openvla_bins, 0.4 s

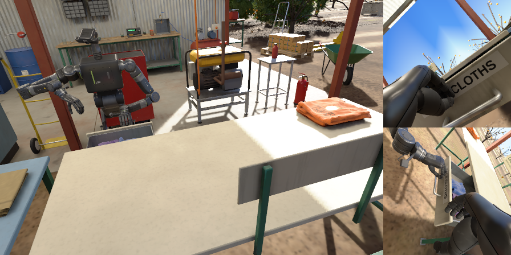R -804 -108 1617, 7 93 35, 99 -3 -13, 62, tips 15 8 124, 21 85 125, 4 85 125, -13 86 121, -28 88 109. L -497 0 1680, 24 89 -38, -10 41 91, 0, tips 15 -41 124, 21 -51 126, 4 -49 125, -12 -51 122, -28 -52 110. Base. Camera 1516, -6 -87 -48

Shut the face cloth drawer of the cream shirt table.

129 129 128 128 128 128 166 128 128 128 128 128 128 128 128 128 128 128 128 128 128 128 129 129 127 128 128 128 1 128 128 128 128 128 128 128 128 128 128 128 128 128 128 128 128 128 128
